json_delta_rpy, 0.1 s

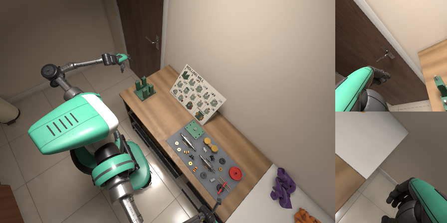R 358 -704 71, -4 -3 -100, 22 -98 2, 24, tips 15 27 124, 21 67 125, 4 66 125, -12 67 122, -28 70 109. L 383 488 256, 18 10 -98, -85 -48 -21, 96, tips 15 12 123, 21 -106 124, 4 -106 125, -13 -107 122, -28 -104 102. Base. Camera 148 -385 1187, 29 36 -88, 86 -51 7

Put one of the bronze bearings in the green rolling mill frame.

{"base": {"forward": -0.6, "left": 9.5, "turn_left": 0.3}}
